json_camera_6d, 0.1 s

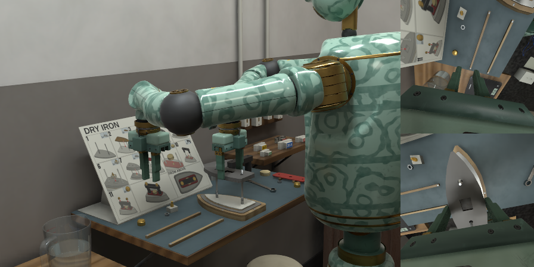R 90 113 1435, 3 98 20, 65 -17 74, 78. L -132 113 1294, 4 98 20, 79 10 -61, 28. Base. Camera 525, -3 -98 -21
{"right": {"position": [0.090, 0.113, 1.435], "rotation": [-0.761, -0.106, 0.640, 0.648, -0.174, 0.741], "gripper": 0.078}, "left": {"position": [-0.132, 0.113, 1.294], "rotation": [0.617, -0.179, 0.766, 0.786, 0.096, -0.611], "gripper": 0.028}, "base": [0.000, 0.000, 0.000]}

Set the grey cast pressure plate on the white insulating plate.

{"right": {"position": [0.091, 0.136, 1.440], "rotation": [-0.755, -0.106, 0.647, 0.655, -0.165, 0.737], "gripper": 0.068}, "left": {"position": [-0.132, 0.113, 1.294], "rotation": [0.617, -0.179, 0.766, 0.786, 0.096, -0.611], "gripper": 0.028}, "base": [0.000, 0.000, 0.000]}
